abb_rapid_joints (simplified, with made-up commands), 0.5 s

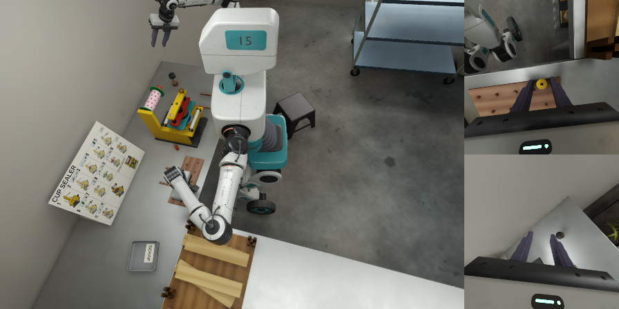R joints -24 110 51 108 -81 82 -86, 484 -382 311, 50 -1 -86, -75 -49 -44, 46. L joints 112 86 -126 136 -99 79 39, 293 335 21, 0 0 -100, 21 98 0, 44. Torso joints 252. Base. Camera -50 710 1209, 11 -45 -89, -99 -6 -9
T_ROB_R: MoveAbsJ [-23.7,109.9,50.6,108.2,-80.7,81.9,-86.3], v10, fine, tool0;
T_ROB_R: g_MoveTo 46.0;
T_ROB_L: MoveAbsJ [112.5,85.8,-126.0,135.9,-98.9,79.5,38.6], v10, fine, tool0;
T_ROB_L: g_MoveTo 44.0;
Set_torso [251.8];
Set_base [0.0,0.0,0.0];

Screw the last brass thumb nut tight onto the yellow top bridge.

T_ROB_L: MoveAbsJ [112.4,85.8,-125.9,135.9,-98.8,79.5,38.6], v10, fine, tool0;
T_ROB_L: g_MoveTo 0.7;
